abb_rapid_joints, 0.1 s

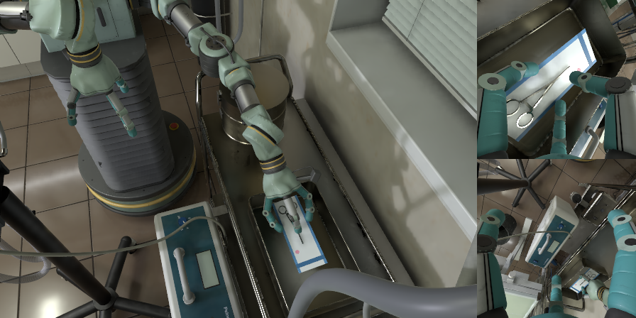R joints 119 -3 -100 54 -103 122 104, 539 45 1018, 0 0 -100, 0 100 0, 142, tips 0 -82 147, 71 41 147, -71 41 147. L joints 86 23 -93 22 -113 49 -13, 826 405 800, 67 16 -73, 74 -15 65, 56, tips 0 29 144, 38 -13 146, -37 -13 146. Torso joints 203. Camera 1171 157 1612, -57 17 -80, 29 96 0
T_ROB_R: MoveAbsJ [119.0,-2.8,-99.5,53.8,-102.5,122.1,104.2], vmax, fine, tool0;
T_ROB_R: g_MoveTo 142.1;
T_ROB_R: Set_thumb [0.0,-81.8,146.7];
T_ROB_R: Set_index [70.7,40.8,146.7];
T_ROB_R: Set_middle [-70.7,40.8,146.7];
T_ROB_L: MoveAbsJ [85.7,23.2,-93.0,22.3,-112.6,49.1,-12.9], vmax, fine, tool0;
T_ROB_L: g_MoveTo 55.7;
T_ROB_L: Set_thumb [0.0,28.6,143.9];
T_ROB_L: Set_index [37.6,-13.4,146.0];
T_ROB_L: Set_middle [-36.6,-13.5,146.4];
Set_torso [203.2];

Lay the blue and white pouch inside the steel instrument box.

T_ROB_R: MoveAbsJ [120.3,-3.6,-100.3,51.4,-102.2,123.8,101.7], vmax, fine, tool0;
T_ROB_L: MoveAbsJ [85.9,23.5,-93.5,23.1,-112.7,49.1,-12.2], vmax, fine, tool0;
T_ROB_L: g_MoveTo 41.1;
T_ROB_L: Set_thumb [0.0,28.3,143.5];
T_ROB_L: Set_index [18.4,-10.1,141.4];
T_ROB_L: Set_middle [-17.0,-10.3,141.7];
Set_torso [190.8];
